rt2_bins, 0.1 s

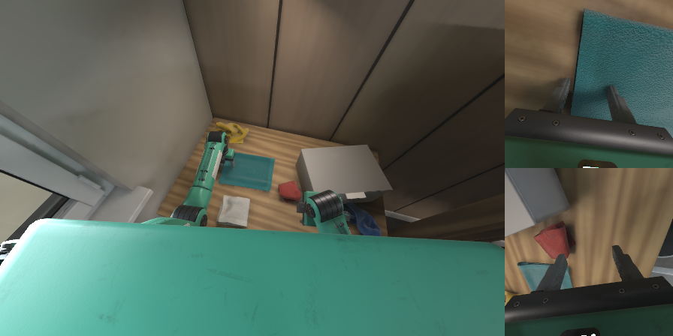R 338 -185 955, 24 0 -97, -97 5 -24, 69. L 626 169 818, 0 -9 -100, -13 -99 9, 57. Base. Head 3 58. Camera 123 3 1603, 53 3 -85, 5 -100 0

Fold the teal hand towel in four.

0 128 128 128 128 128 128 94 128 127 127 128 128 128 123 128 128 128 128 128
